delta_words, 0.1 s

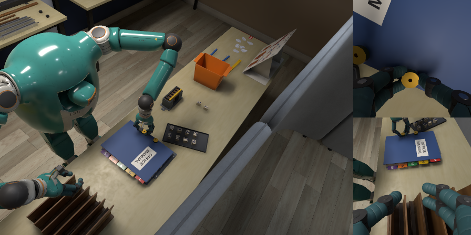R -243 882 366, 40 73 55, 78 4 -63, 29, tips 0 -24 145, 12 23 146, -12 23 146. L -12 1098 744, 0 100 0, -98 0 21, 14, tips 0 16 145, 12 -15 146, -12 -16 146. Base. Camera 1152, 12 78 61, 99 -15 0

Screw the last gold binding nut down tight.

R right 0 close 1t500500500i500500500m500500500 L right 1 up 1 cw 30 close 14t500481491i500514495m500513495 B500500500
